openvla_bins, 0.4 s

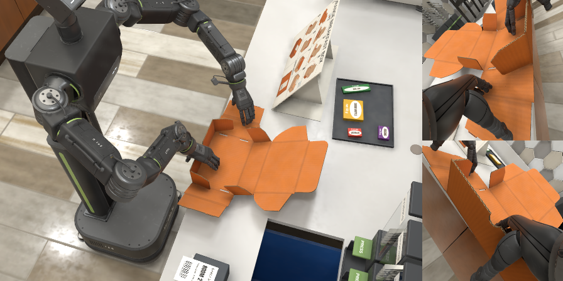R -31 76 1663, -5 56 83, 100 6 1, 81, tips 15 -14 102, 17 89 104, 3 91 105, -11 90 102, -24 88 86. L 107 -104 1780, -1 49 87, -42 -79 44, 81, tips 13 10 103, 17 -89 104, 4 -89 105, -11 -90 102, -24 -88 86. Base. Camera 2323, -3 -56 -83

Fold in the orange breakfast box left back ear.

124 129 130 128 113 138 224 127 132 129 128 128 128 128 127 128 128 128 128 128 128 128 128 128 128 128 128 128 255 128 128 128 128 128 128 128 128 128 128 128 128 128 128 128 128 128 128
